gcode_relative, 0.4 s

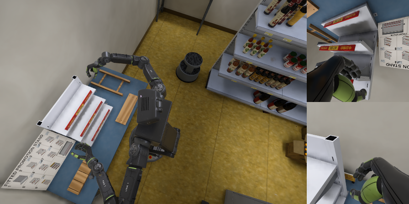R 611 -214 386, 4 54 -84, 100 -5 1, 26, tips 14 26 125, 24 67 125, 6 67 125, -10 40 66, -21 39 60. L 459 345 355, 98 4 19, -17 67 72, 36, tips 15 -21 124, 21 -72 125, 4 -72 125, -12 -73 121, -27 -74 109. Base. Camera 3 280 1394, 5 -40 -91, -95 -30 8

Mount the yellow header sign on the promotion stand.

T1 G91 G1 X1.0 Y-3.3 Z-1.2 A0.2 B0.0 C0.0 S26.2
T2 G91 G1 X1.7 Y-4.2 Z1.3 A0.0 B0.0 C0.0 S36.2
M100 (base) 39.1 -94.3 10.0
